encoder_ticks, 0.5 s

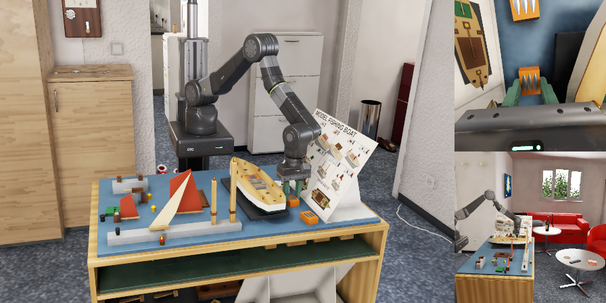R joints -24 64 62 0 55 18, 660 200 41, 0 0 -100, 10 -99 0, 35. Torso joints 480. Base. Camera 1912 -375 713, -90 24 -35, 25 97 3
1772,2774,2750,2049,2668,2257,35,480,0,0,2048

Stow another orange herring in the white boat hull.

1772,2740,2750,2049,2702,2250,25,481,0,0,2048
